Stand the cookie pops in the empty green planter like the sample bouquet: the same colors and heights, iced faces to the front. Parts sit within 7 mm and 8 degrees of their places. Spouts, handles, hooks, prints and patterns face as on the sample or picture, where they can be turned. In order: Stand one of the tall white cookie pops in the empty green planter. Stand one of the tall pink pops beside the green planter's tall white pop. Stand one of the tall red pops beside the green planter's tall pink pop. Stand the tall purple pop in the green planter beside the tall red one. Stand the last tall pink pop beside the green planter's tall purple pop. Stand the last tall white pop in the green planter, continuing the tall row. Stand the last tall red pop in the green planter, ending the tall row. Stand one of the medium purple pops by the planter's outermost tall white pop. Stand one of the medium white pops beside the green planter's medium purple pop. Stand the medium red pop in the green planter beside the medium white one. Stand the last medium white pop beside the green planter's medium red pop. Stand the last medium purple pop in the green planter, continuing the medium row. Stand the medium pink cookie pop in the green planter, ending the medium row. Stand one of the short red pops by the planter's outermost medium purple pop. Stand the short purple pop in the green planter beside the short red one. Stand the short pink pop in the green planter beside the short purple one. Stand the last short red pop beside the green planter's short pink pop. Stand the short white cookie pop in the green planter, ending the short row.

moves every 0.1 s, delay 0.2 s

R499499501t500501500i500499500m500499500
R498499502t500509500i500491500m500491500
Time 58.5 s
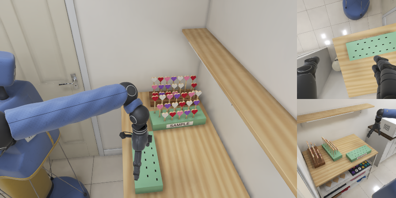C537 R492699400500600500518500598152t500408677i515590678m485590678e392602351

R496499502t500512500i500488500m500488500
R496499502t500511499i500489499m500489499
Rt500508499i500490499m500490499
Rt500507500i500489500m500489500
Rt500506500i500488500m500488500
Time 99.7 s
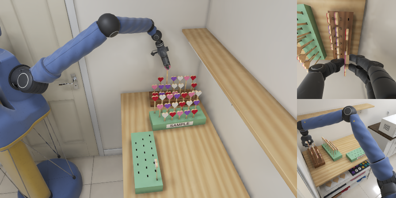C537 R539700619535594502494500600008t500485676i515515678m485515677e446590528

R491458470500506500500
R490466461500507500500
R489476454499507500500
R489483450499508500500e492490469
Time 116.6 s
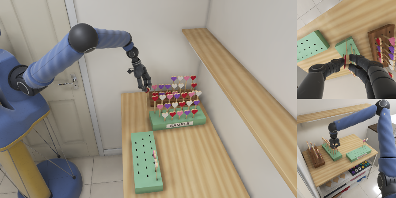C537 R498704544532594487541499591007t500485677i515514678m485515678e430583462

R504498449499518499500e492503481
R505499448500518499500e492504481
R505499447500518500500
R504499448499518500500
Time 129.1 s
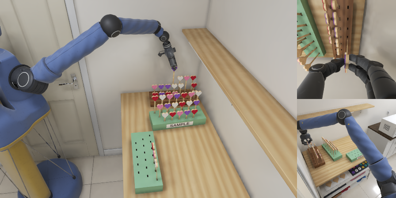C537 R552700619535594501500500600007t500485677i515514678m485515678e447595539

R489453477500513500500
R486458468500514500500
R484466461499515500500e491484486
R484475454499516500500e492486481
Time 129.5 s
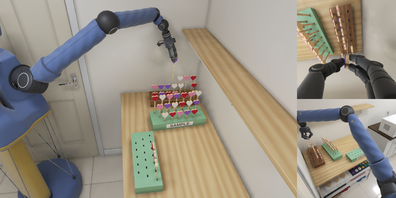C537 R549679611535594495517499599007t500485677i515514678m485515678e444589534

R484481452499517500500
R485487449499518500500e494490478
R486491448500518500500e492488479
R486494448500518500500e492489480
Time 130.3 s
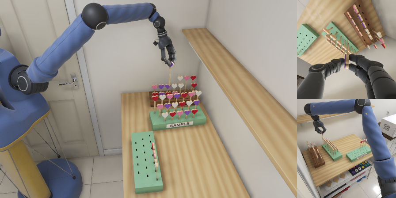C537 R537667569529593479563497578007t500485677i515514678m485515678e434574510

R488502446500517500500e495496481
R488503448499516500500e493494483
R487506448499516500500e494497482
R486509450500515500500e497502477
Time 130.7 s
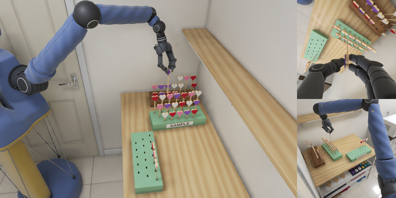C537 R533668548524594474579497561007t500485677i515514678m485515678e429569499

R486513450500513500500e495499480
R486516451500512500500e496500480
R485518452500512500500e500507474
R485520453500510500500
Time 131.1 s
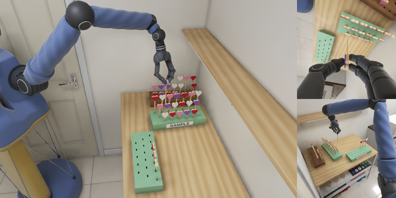C537 R527674523517594469592496540007t500485677i515514678m485515678e424567487

R486520454499509500500
R486519454499508500500
R485519454500507500500
R484519453500507500500e497512469
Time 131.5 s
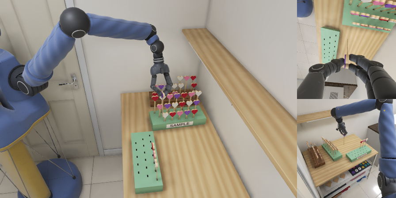C537 R521683502513594467597496525007t500485677i515514678m485515678e422569472

R484519453500506500500e496511472
R485520454500505500500e496512472
R486521455500505500500e496512474
R486520457
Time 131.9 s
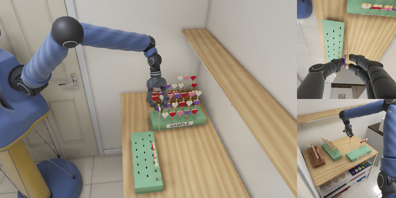C537 R515693481509594467599496516007t500485677i515514678m485515678e418573457

R487518461
R489516466
R490515472
R492514479
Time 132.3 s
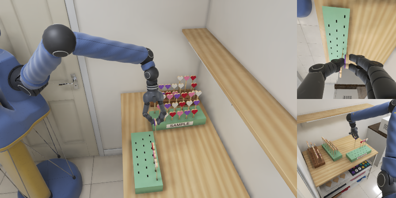C537 R510702463508594467599496512007t500485677i515514678m485515678e413577445

R494511485
R496508491
R497505496
R498502498
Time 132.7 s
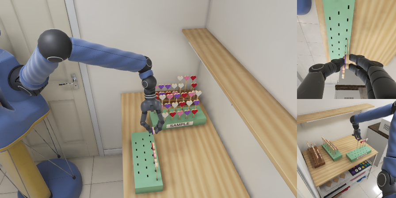C537 R507709454508594466599496513007t500485677i515514678m485515678e411579439

hold
hold
hold
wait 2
R499499501
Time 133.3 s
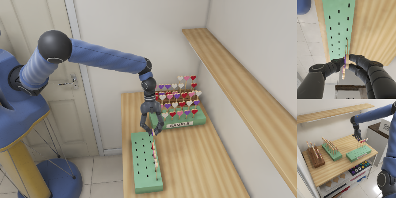C537 R507710453508594466599496513007t500485677i515514678m485515678e411580438

hold
hold
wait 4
R495500499
R492502499
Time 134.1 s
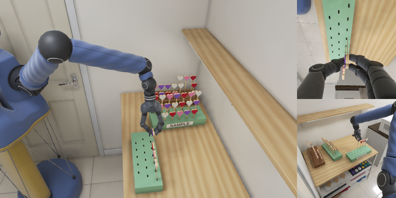C537 R507710454508594466599496513007t500485677i515514678m485515678e411580438

R494503499
R497504500
R499505500
R499506500
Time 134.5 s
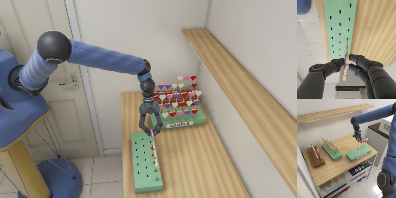C537 R506712453508594466599496513007t500485677i515514678m485515678e411580437

R500507500500501501500
R501509500
R502513500500500502500
R502515500500500502500
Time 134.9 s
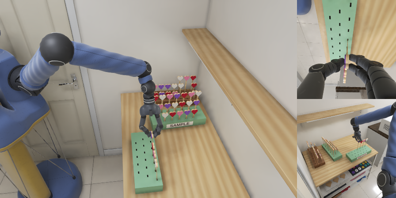C537 R506716453507594466599497512007t500485677i515514678m485515678e413582437

R501514500e514511504
R499511500e510509503
R498505500
R498500500
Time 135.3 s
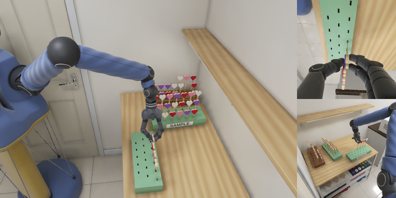C537 R507723453505594466599499512007t500485677i515514678m485515678e417586438

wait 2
R498498500t500506497i500494498m500495499
R498497500t500502499i500498499m500498499
R498494499t500499500i500501500m500501500
R498490500t500498500i500502500m500502500
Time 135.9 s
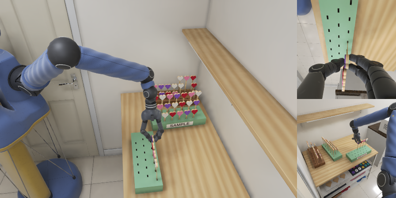C537 R507724453505594466599499512007t500485677i515514678m485515678e418587438

R498481500t500497500i500503500m500503500
R499474502t500496500i500504500m500504500
R503478512500499500500t500494500i500505500m500505500
R509486525500497500500t500496500m500503500
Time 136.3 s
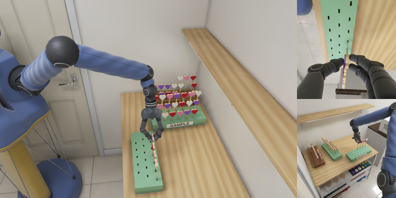C537 R507719453505594466599499512012t500482677i515517678m485517678e416585438

R514491537499494500500
R517492546499493500500e524503527
R518492550499492499500e524503529
R518492550499491499500e523505528
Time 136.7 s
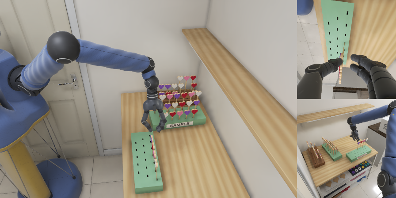C537 R511712464507594466599499517022t500477677i515521678m485521678e418583443

R517492549500489499500e521506527
R517493548500488499500e520505528
R518494548500487498500e519505529
R518495549500486498500
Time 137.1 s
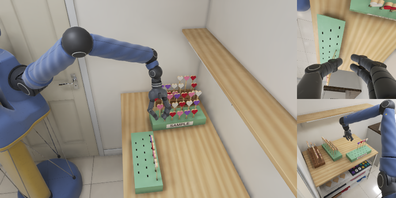C537 R520710486512593466595498530022t500477677i515521678m485521678e427583456

R518495549499485499500
R518494549499484499500
R517495549500484498500e512502530
R518495548500483498500e511501530
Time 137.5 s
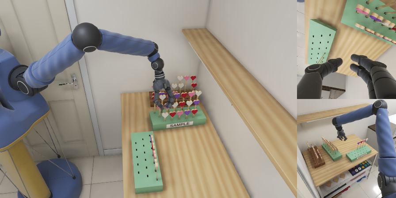C537 R528708505519593468588498547022t500477677i515521678m485521678e434583470

R518495548500482498500e511503530
R518496548500482498500e510504529
R518497548500481498500e510505529
R519497548500481498500e510506529
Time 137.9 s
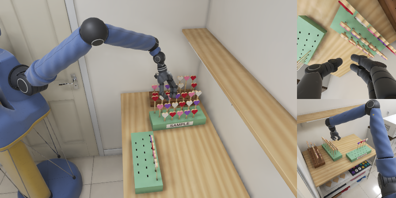C537 R538707530529592473572498570022t500477677i515521678m485521678e438582484

R519497548500482498500e510507530
R519498548500482498500e509508531
R520499548500483498500
R520499547500484498500
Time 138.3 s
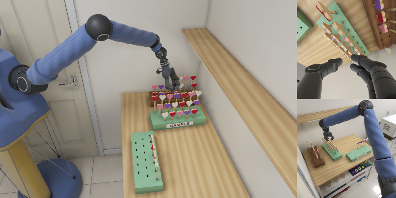C537 R547706552537591480550498587022t500477677i515521678m485522678e441583498

R520499547500484498500
R520499547500485498500
R521500547500486498500e512520533
R521500547500487498500e514525531
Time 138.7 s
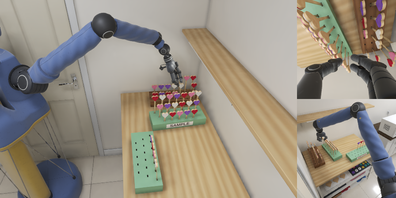C537 R556707574542590489527499596022t500477677i515522678m485522678e444586513

R522502547500489498500e513527535
R522503546500490498500e510526541
R521505543500491498500e508526542
R519506539501493498500e507528540
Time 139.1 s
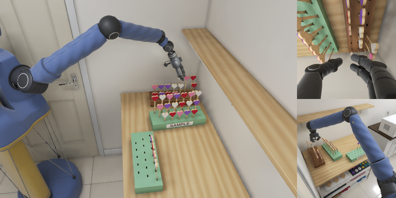C537 R566709595545589496509500600022t500477677i515522678m485522678e448594528

R517507533501494498500
R514506528501495499500
R511505521501496499500
R508505516
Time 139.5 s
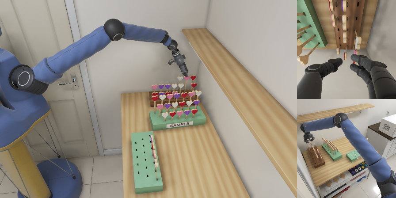C537 R576713613546589500497501600022t500477677i515522678m485522678e450603545

R504504510500498499500
R501503505
hold
hold
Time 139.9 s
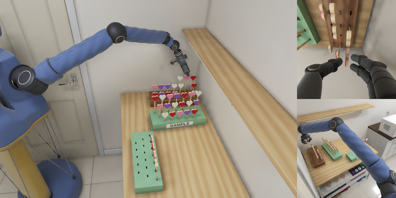C537 R580717621546589502493501600022t500477677i515522678m485522678e451610553

hold
R498498500
R498499500
R497504500501500499500
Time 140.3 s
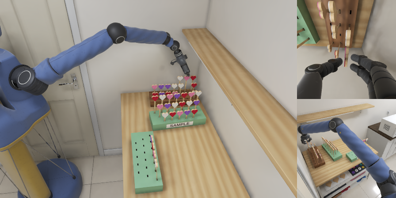C537 R580717621547588503493501600022t500477677i515522678m485522678e451611553

R496510499
R497515498501500499500
R498517499t500505500i500495500m500496500
R498512499i500494500m500495500
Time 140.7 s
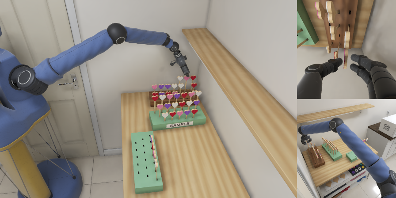C537 R580720622547588503493500600022t500477677i515522678m485522678e451611553

R498505500t500505500i500494500m500495500
R497500501t500505500i500494500m500495500
R497498502t500505500i500494500m500495500
Rt500501500i500499500m500495500
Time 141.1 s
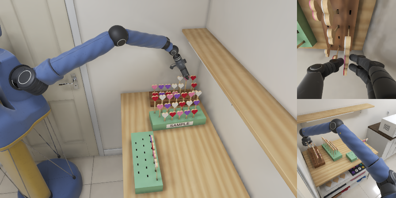C537 R580726621548588504493500600013t500482677i515516678m485517678e453614552

Rt500503498i500497498m500498499
R499498499t500507497i500495497m500496498
Rt500510496i500492497m500495497
Rm500494497
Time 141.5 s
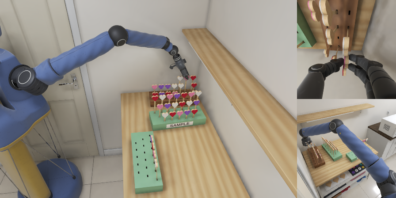C537 R580726622548588504493500600009t500483677i515515679m485515679e453614553

hold
R497497499
hold
R498497499
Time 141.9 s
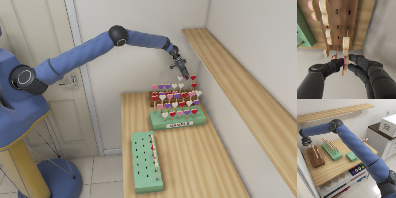C537 R580726622548588504493500600007t500484677i515514678m485515678e453614553

hold
hold
R498493500
R498489499
R498483499
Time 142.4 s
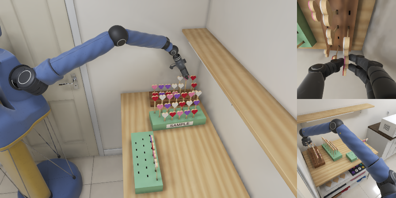C537 R579726622548588504493500600007t500484677i515514678m485515678e453614552

R498478499
R498471499
R498469497
R498471489500501500500
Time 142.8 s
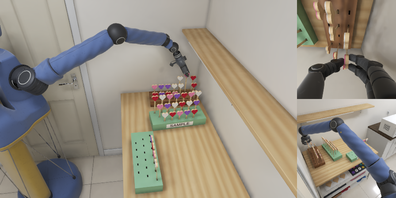C537 R579719622548588504492499600007t500484677i515514678m485515678e452611552

R498477478500502500500
R497478465500504500500
R495476457500506500500
R492474454500506500500e497483473
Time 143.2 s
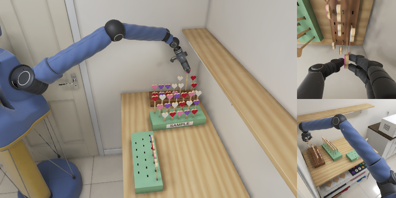C537 R579708615548588503495499600007t500484677i515514678m485515678e450604547

R489474454499507500500
R485473456499508500500
R483473458500509500500
R479472461500509500500
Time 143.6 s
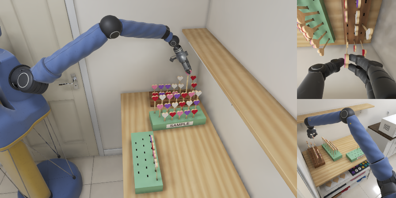C537 R576697595548588499504499600007t500484677i515514678m485515678e447594532

R474470463499510501500
R470469467499512501500e492487478
R467469470499513501500e494492477
R465470472499514501500
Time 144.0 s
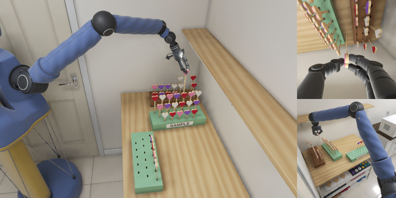C537 R566686578548588493518498598007t500484677i515514678m485515678e442584516

R463471474499515500500
R461472475499516500500
R461474473499517501500
R463478468499518501500e485484495
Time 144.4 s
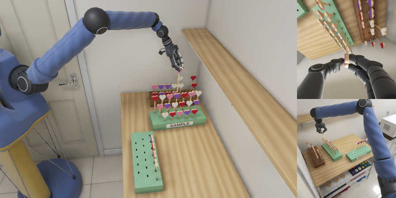C537 R551674566546587483538498592007t500484677i515514678m485515678e437577504

R466485463500518501500e486486492
R472493458500518501500
R478501454499518501500e495497488
R483509452499518501500e496497492
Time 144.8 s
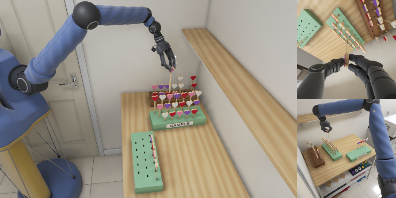C537 R536666551540588473560497580007t500484677i515514678m485515678e429569496

R485513453500518501500e494495497
R487517453500517501500e498499495
R487518454499516500500
R487520455499516500500e504506489
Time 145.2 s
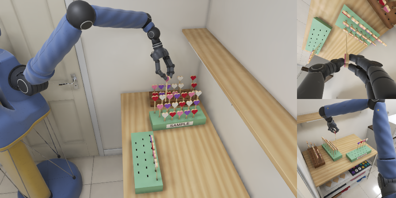C537 R529672530530588464579498561007t500484677i515514678m485515678e424567489

R486522455500515501500e500503493
R485521456500513500500e501506487
R483522457500512500500e505511478
R482523457500511500500e506513475
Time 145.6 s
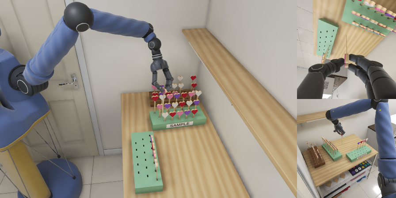C537 R524682510521588458591498541007t500484677i515514678m485515678e423567483

R482523457500510500500e504512477
R481524459500509500500e498503489
R481523460500509500500e497501491
R481521464500507500500e501508484
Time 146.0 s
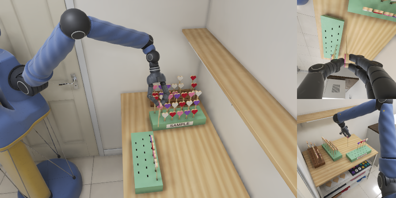C537 R518691493515588456596498528007t500484677i515514678m485515678e422570471

R483522466500506500500e503512479
R486521470500505500500
R488518476500503500500
R490514483500502500500
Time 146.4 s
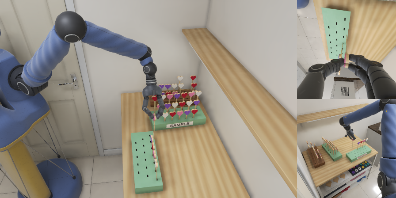C537 R510703475510588454599497516007t500484677i515514678m485515678e420571464

R492512488500502500500
R494509493
R497505496500501500500
R498501498
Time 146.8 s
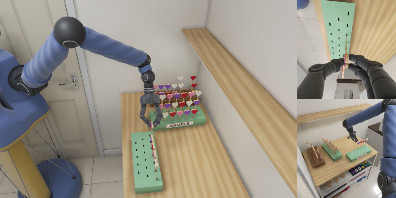C537 R506711468508589454599497513007t500484677i515514678m485515678e420574458

hold
R498498500
hold
hold
hold
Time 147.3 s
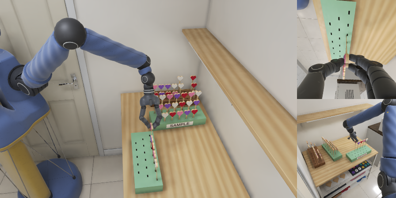C537 R506712467508589454599498512007t500484677i515514678m485515678e420575457

R499499500
R500499500
hold
hold
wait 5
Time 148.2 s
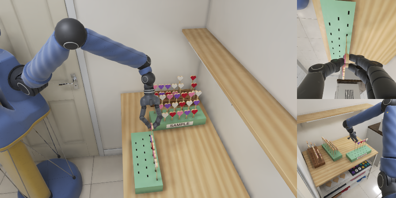C537 R506712467508589454599498512007t500484677i515514678m485515678e421575457

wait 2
R501499499
R503499499
hold
R499500500
R498502500
R498505500
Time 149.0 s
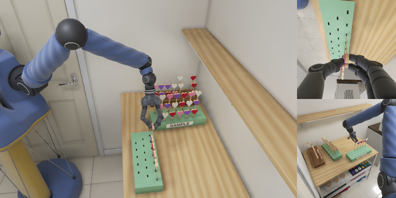C537 R508712467508589454599498512007t500484677i515514678m485515678e421576458

R498508499
R497510499
R495513499500499498500
R494515499501498497500
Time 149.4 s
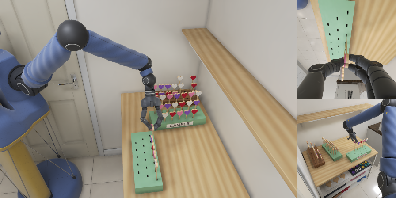C537 R507715467508589454599498512007t500484677i515514678m485515678e423577457

R494513499e505508496
R495511499500499498500t500509496i500492497m500495499
R497506500
hold
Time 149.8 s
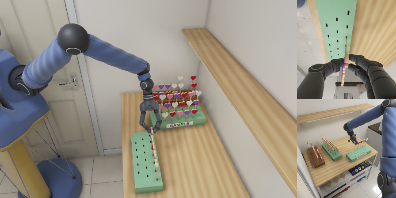C537 R506722467511589455599495513007t500484677i515514678m485515678e424580455

hold
R498499499t500507498i500494498m500496499
R498498499t500502499i500498499m500499499
R498495499t500499500i500501500m500501500
R498491500t500498500i500502500m500502500
